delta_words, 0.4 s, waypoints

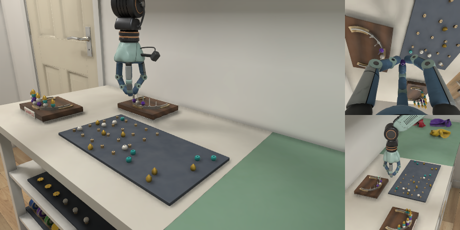R -126 200 750, 0 100 0, -83 0 -56, 9, tips 0 -13 146, 12 6 147, -10 6 146. Base. Camera 303, 1 35 94, 100 -4 0

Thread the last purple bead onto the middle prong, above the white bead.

R right 12 down 5 away 64 ccw 8 close 9t500505498i493496496m507497496 B500500500
